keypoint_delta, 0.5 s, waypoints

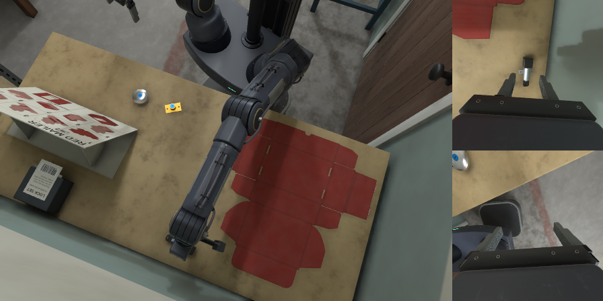R -341 888 728, 0 100 0, -78 0 62, 110. L -108 951 -29, -12 97 -19, -43 -23 -87, 50. Base. Camera 1049, 1 97 26, 100 -1 0

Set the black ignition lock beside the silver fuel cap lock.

R500500500 L493575480501501500501501500 B500500500
